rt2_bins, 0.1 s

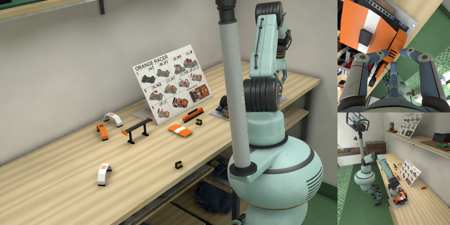R 228 -567 103, 5 1 -100, -100 -1 -5, 30, tips 0 -23 147, 21 12 146, -19 11 146. Base. Camera -700 1140 928, 63 -63 -45, -73 -68 -5

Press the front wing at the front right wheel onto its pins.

0 128 128 128 128 128 128 214 128 129 128 128 128 128 129 127 128 128 128 128
